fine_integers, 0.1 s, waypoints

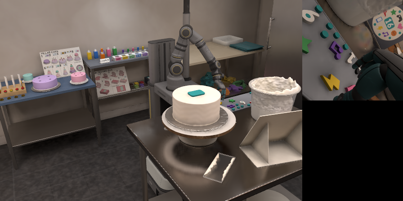R 326 197 61, 0 -19 -98, 100 -3 1, 44, tips 13 1 105, 12 78 106, 5 37 62. Base. Camera 1787 -978 895, -83 37 -42, 43 90 -4
32604,19662,6149,21541,20852,-1997,4417,1258,61,10484,1218,7793,10562,492,3684,6226,0,0,0

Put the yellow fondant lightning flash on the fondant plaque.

32599,19600,5640,21544,20874,-1988,3728,1258,711,10484,1218,7143,10562,494,3662,6169,-4,30,-3
